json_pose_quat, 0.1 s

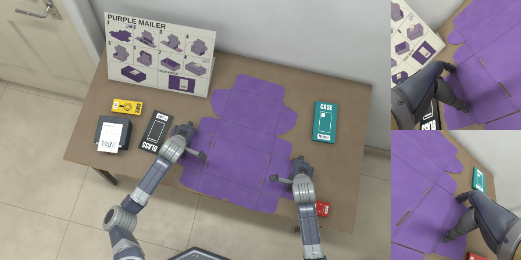R 605 -174 797, -4 0 -100, 100 2 -4, 96, tips 15 -12 123, 24 106 124, 6 107 125, -10 40 66, -21 39 60. L 596 247 797, -4 0 -100, -100 -2 4, 96, tips 15 12 123, 24 -106 124, 6 -107 125, -10 -40 66, -21 -39 60. Base. Camera 191 60 2279, 30 11 -95, 33 -94 -1
{"right": {"position": [0.605, -0.174, 0.797], "rotation": [0.017, -0.702, -0.712, 0.015], "gripper": 0.096, "thumb": [0.015, -0.012, 0.123], "index": [0.024, 0.106, 0.124], "middle": [0.006, 0.107, 0.125], "ring": [-0.010, 0.040, 0.066], "little": [-0.021, 0.039, 0.060]}, "left": {"position": [0.596, 0.247, 0.797], "rotation": [0.016, 0.713, -0.701, -0.015], "gripper": 0.096, "thumb": [0.015, 0.012, 0.123], "index": [0.024, -0.106, 0.124], "middle": [0.006, -0.107, 0.125], "ring": [-0.010, -0.040, 0.066], "little": [-0.021, -0.039, 0.060]}, "base": [0.000, 0.000, 0.000]}

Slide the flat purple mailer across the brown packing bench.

{"right": {"position": [0.583, -0.173, 0.794], "rotation": [0.021, -0.689, -0.724, 0.023], "middle": [0.006, 0.102, 0.126], "ring": [-0.010, 0.040, 0.067], "little": [-0.021, 0.038, 0.060]}, "left": {"position": [0.562, 0.249, 0.794], "rotation": [0.023, 0.725, -0.688, -0.022], "index": [0.023, -0.106, 0.124], "middle": [0.006, -0.103, 0.126], "ring": [-0.011, -0.040, 0.067], "little": [-0.021, -0.038, 0.060]}}
